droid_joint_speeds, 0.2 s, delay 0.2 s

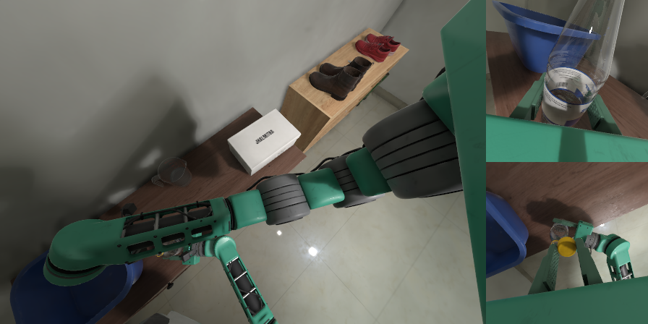R joints -34 6 69 31 129 135 -155, 460 72 273, 0 0 -100, -66 -75 1, 30. L joints -36 0 -20 91 71 64 89, 485 129 86, 93 34 -17, 34 -94 0, 60. Torso joints 480. Base. Camera 218 -53 827, 12 -34 -93, -95 -33 0

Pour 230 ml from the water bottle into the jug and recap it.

[-0.04, 0.16, -0.33, -0.03, 0.22, -0.29, 0.15, 0.79, 0.01, 0.00, 0.00, 0.00, 0.00, -0.01, 0.00, 0.46, 0.000, 0.000, 0.000, 0.00]
